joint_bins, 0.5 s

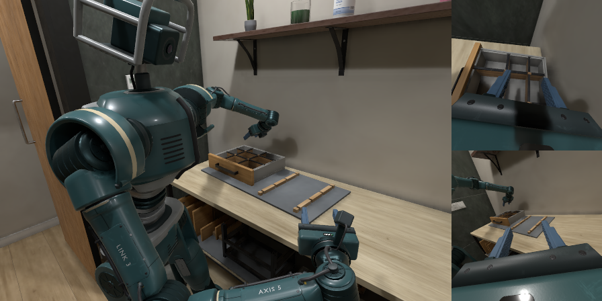R joints 29 13 -21 80 -70 78 -76, 473 1 1049, -11 99 1, 99 11 0, 60. L joints 83 102 -106 84 51 -99 -51, 130 747 1009, -63 49 -60, 62 79 0, 64. Torso joints 475. Base. Camera 440 -565 1411, -31 89 -34, 95 31 -5

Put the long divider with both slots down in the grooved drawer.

128 128 128 127 128 128 127 140 119 186 127 236 89 135 127 163 129 128 128 128
